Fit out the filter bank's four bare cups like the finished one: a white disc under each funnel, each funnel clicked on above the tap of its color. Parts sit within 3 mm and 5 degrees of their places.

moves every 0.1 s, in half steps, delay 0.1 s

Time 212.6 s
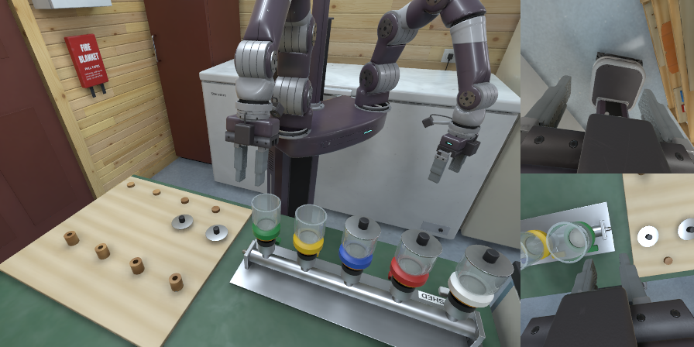C534 R488587368492597479410502544033e513490430 L635616419501600500415501447094e618503458

R395578549504532500500
R395580549504532502500
R398580547504532502500
R400578548504532500500
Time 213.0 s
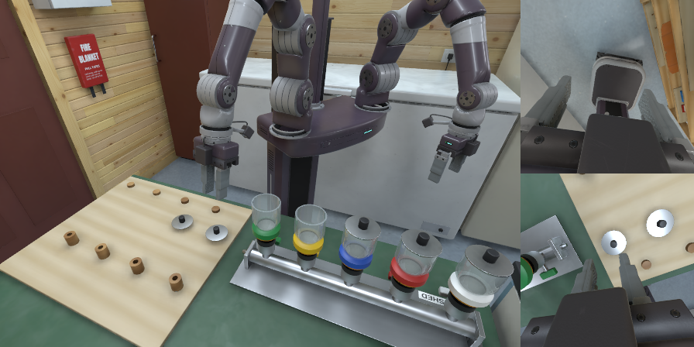C534 R466604378489598484423501563033e499496422 L635616419501600500415501447094e618503458

R406570544502530500500
R416560539502526502500
R441544531502518502500
R464526521502512502500
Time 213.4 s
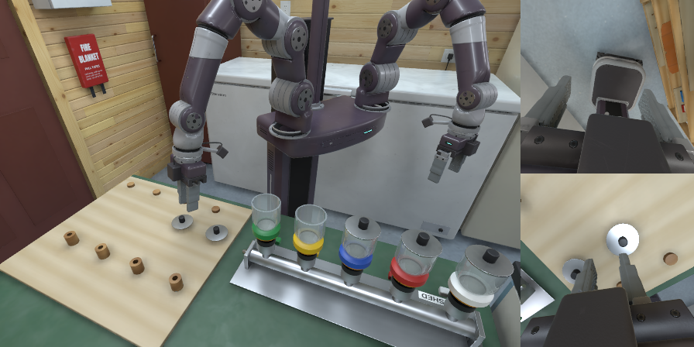C534 R449617386488598488435501576033e487504419 L634616419501600500415501447094e618503458

R485510511
hold
hold
R500498502
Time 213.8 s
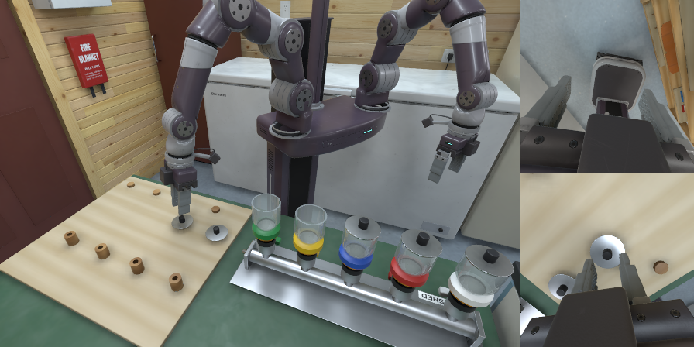C534 R445621388486599489439500579033e484507418 L635616419501600500415501447094e618503458

hold
R500504502
R498512500
R498522498
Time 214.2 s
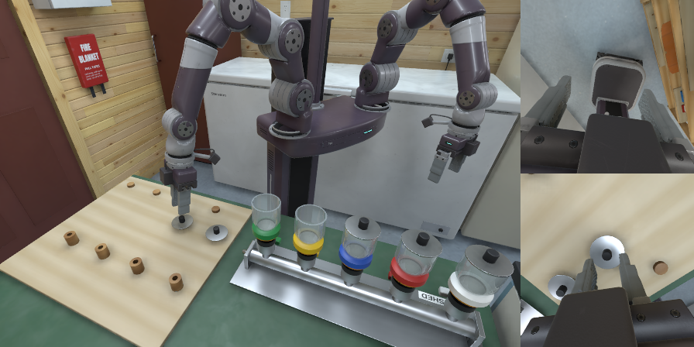C534 R444622388486598489439500580033e483508417 L635616419501600500415501447094e618503458

R496530498
R496530498
R498526500
R500518500
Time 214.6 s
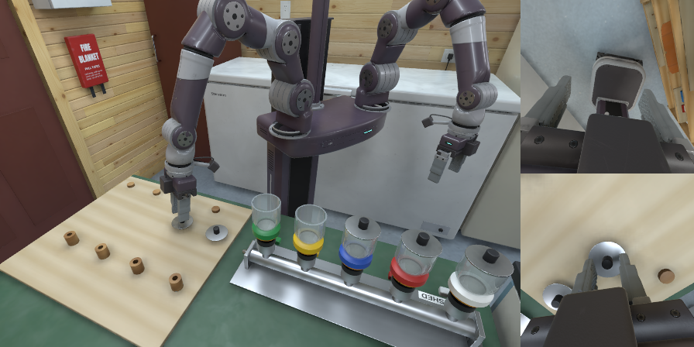C534 R443628387486599490439500580033e479512415 L634616419501600500415501447094e618503458

R500508500
R500502500
hold
hold
